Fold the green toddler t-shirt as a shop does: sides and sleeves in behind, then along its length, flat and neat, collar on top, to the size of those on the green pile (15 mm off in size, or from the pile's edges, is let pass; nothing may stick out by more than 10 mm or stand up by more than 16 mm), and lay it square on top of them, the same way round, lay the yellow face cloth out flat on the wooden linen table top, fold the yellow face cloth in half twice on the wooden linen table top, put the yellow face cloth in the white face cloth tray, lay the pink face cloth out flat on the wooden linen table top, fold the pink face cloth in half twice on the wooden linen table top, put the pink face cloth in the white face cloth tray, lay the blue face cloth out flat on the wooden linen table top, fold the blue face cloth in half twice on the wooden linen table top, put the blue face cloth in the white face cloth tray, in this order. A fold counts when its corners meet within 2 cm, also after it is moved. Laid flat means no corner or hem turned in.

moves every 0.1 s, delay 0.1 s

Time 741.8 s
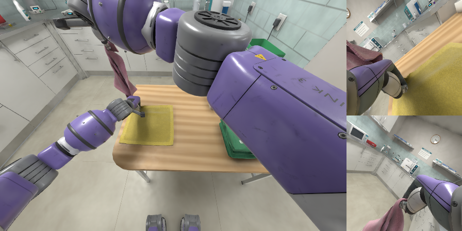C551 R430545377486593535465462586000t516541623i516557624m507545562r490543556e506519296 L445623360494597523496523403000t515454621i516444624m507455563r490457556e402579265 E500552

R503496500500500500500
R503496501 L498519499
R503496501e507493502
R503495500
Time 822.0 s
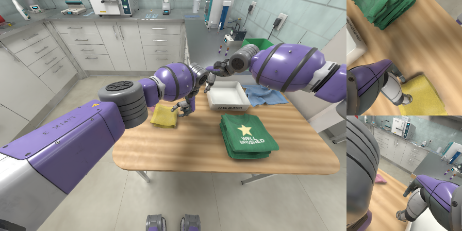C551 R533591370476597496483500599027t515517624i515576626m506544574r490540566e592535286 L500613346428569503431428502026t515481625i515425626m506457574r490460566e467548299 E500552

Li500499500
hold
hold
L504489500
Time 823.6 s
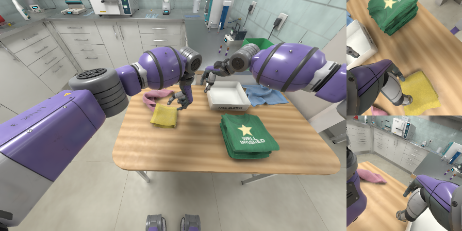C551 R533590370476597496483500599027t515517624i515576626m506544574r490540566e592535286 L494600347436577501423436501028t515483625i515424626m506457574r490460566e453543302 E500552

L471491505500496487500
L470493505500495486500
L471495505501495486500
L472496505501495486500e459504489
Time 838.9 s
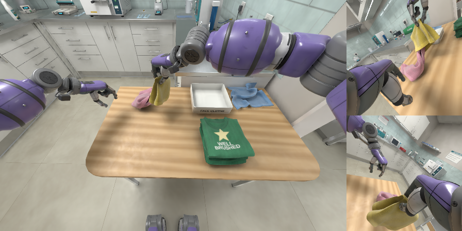C551 R481571358483597515426477563000t515538623i516559624m507545563r490543556e572524299 L416599353518598508437517424028t515483625i515424626m506457574r490460566e380552261 E500552

R530487521
R530489520
R531492518500501499500e510499495
R530494517e508498496
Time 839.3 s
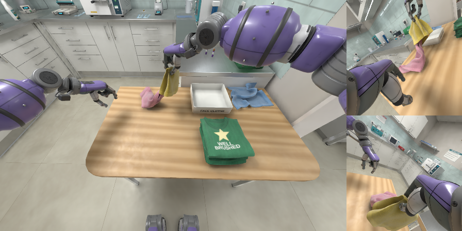C551 R493566366483598514426478564000t515538623i516559624m507545563r490543556e576523297 L416599353518598508437517424028t515483625i515424626m506457574r490460566e380552261 E500552

R530495516499501499500
R529498515499501500500
R528500513
R528500512
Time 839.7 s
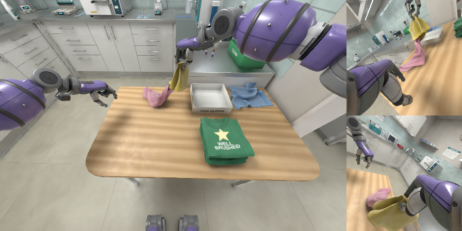C551 R505564372484598513427479565000t515538623i516559624m507545563r490543556e579524295 L416599353518598508437517424028t515483625i515424626m506457574r490460566e380552261 E500552

R527500511500501499500
R526500510
R527500510
R526500509
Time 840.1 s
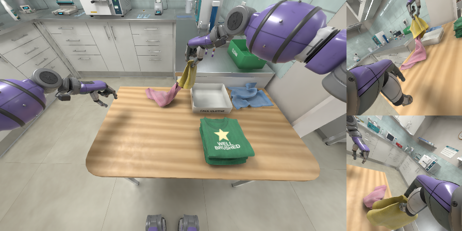C551 R516564377485598514428480566000t515538623i516559624m507545563r490543556e582526294 L416599353518598508437517424028t515483625i515424626m506457574r490460566e380552261 E500552

R526501508e505501496
R525500507e505500496
R524500507500501500500e504501497
R523501506e503504498
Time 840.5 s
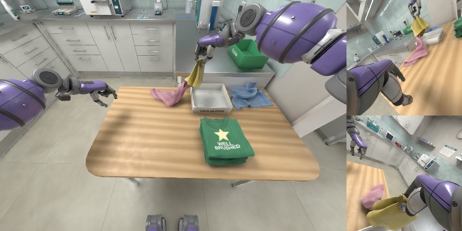C551 R526564380485598514428480566000t515538623i516559624m507545563r490543556e583527293 L416599353518598508437517424028t515483625i515424626m506457574r490460566e380552261 E500552

R521501505t502515495e503502498
R520501504e503501498
R518502504e502501498
R517501503t502516494i502484494
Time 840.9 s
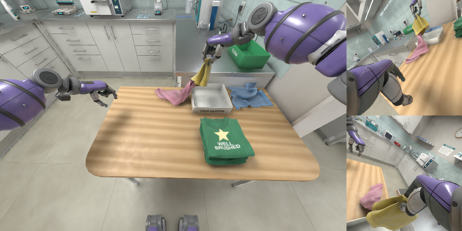C551 R536565383485598514428480567000t515538623i516559624m507545563r490543556e585528292 L416599353518598508437517424028t515483625i515424626m506457574r490460566e380552261 E500552

R515501502
R510501501
Ri503483494
R500500500
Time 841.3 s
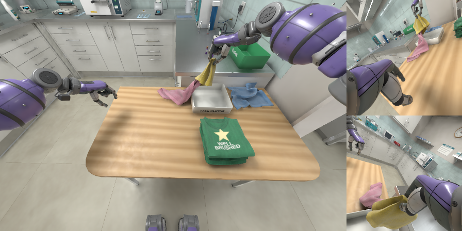C551 R541565383485598514428480567000t515538623i516559624m507545563r490543556e585528292 L416599353518598508437517424028t515483625i515424626m506457574r490460566e380552261 E500552

hold
Rt502517494
Ri503483493
hold
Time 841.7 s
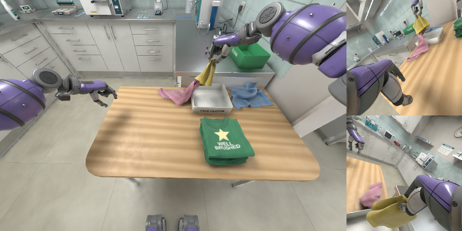C551 R541565383485598514428480567000t515537623i516558625m507545563r490543556e585528292 L416599353518598508437517424028t515483625i515424626m506457574r490460566e380552261 E500552

hold
hold
hold
hold
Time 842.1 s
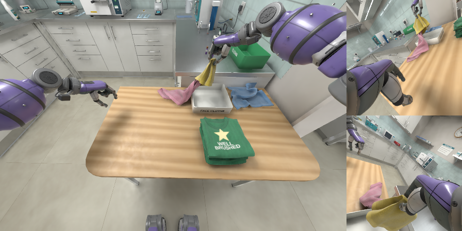C551 R541565383485598514428480567000t515538623i516559625m507545563r490543556e585528292 L416599353518598508437517424028t515483625i515424626m506457574r490460566e380552261 E500552

hold
hold
hold
hold
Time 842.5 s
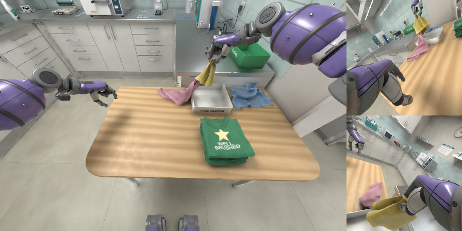C551 R541565383485598514428480567000t515538623i516559625m507545563r490543556e585528292 L416599353518598508437517424028t515483625i515424626m506457574r490460566e380552261 E500552

R500504500
R500508500501500501500
R501511500
R501511500
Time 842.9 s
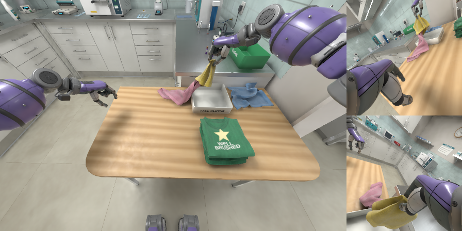C551 R541567383485598514428479567000t515538623i516559625m507545563r490543556e585529291 L416599353518598508437517424028t515483625i515424626m506457574r490460566e380552261 E500552

R501513500
R501514499501500501500
R501515499
R502516499
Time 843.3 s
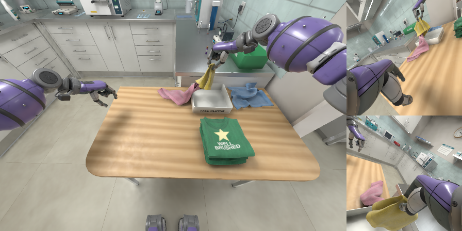C551 R542572383484598515429478566000t515538623i516559625m507545563r490543556e586532291 L416599353518598508437517424028t515483625i515424626m506457574r490460566e380552261 E500552

R502517499501500501500
R502518499
R502518499501500501500
R503518498
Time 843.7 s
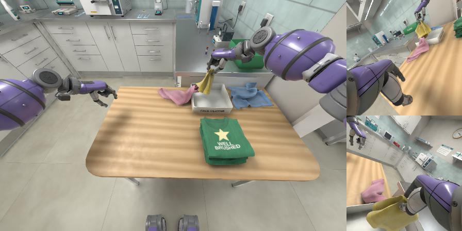C551 R542579383483597516429476566000t515538623i516559625m507545563r490543556e587536290 L416599353518598508437517424028t515483625i515424626m506457574r490460566e380552261 E500552

R504518497501501501500e504507496
R505519496
R506519495
R506520493501500501500
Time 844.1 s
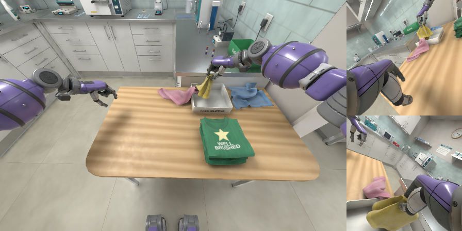C551 R544586382482597517430475566000t515538623i516559625m507545563r490543556e588540288 L416599353518598508437517424028t515483625i515424626m506457574r490460566e380552261 E500552

R506518493
R507519492
R508518492501501501500
R508518492
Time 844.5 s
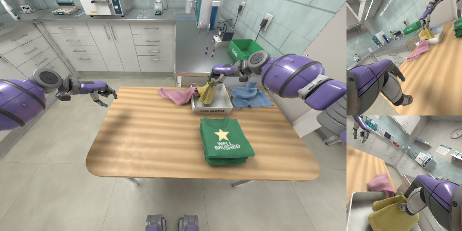C551 R546594379481596518430473566000t515538623i516559625m507545563r490543556e590544285 L416599353518598508437517424028t515483625i515424626m506457574r490460566e380552261 E500552

R507518492
R506517493
R506517493499501499500
R507515494
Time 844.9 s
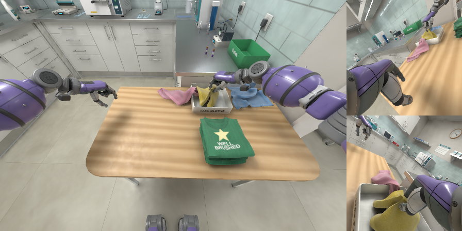C551 R549602376480596519431472567000t515538623i517559625m507545563r490543556e592549282 L416599353518598508437517424028t515483625i515424626m506457574r490460566e380552261 E500552

R507515494
R507515494e502503497
R506513495499500499500e502501497
R506512495
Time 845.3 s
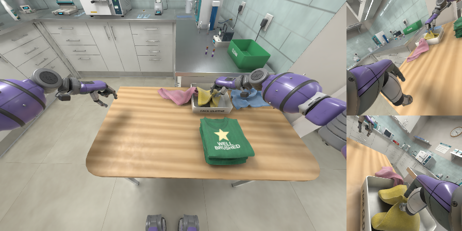C551 R552609373481596519431474567000t515538623i517559625m507545563r490543556e594551280 L416599353518598508437517424028t515483625i515424626m506457574r490460566e380552261 E500552

R505512495499501499500
R505510495
R504509495
R503507496
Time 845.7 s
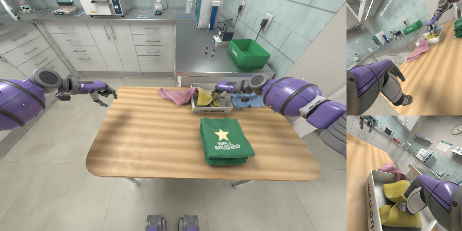C551 R554612372483597518431475568000t515538623i517559625m507545563r490543556e594552279 L416599353518598508437517424028t515483625i515424626m506457574r490460566e380552261 E500552

R502504498
hold
hold
hold
